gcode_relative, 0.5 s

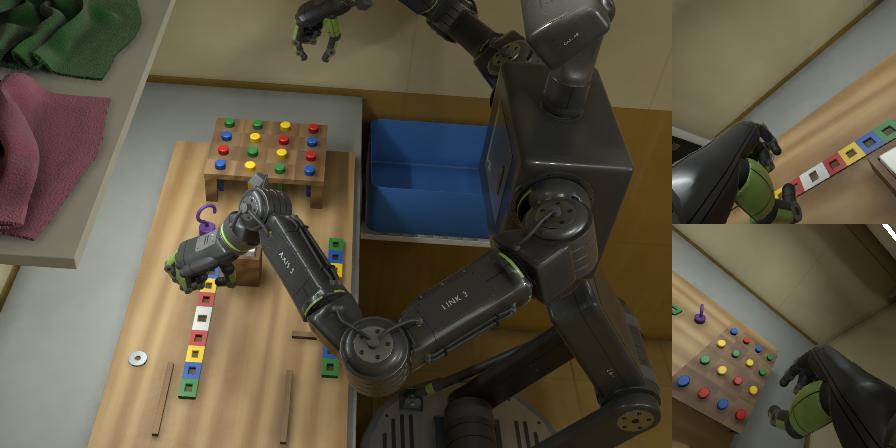R 421 -355 277, 0 0 -100, 100 0 0, 16, tips 15 24 124, 16 67 124, 6 43 74, -10 40 66, -21 39 59. L 580 131 111, 1 1 -100, -100 0 -1, 25, tips 16 -19 106, 16 -75 108, 6 -44 74, -10 -40 66, -21 -39 60. Base. Camera 388 1103 1161, -2 -74 -67, -100 -3 6

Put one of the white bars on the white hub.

T1 G91 G1 X0.0 Y0.0 Z0.0 A0.0 B0.0 C0.0 S21.1
T1 M100 (thumb) 0.0 -0.3 -1.1
T2 G91 G1 X1.1 Y2.5 Z-61.1 A-0.1 B-0.6 C0.4 S25.6
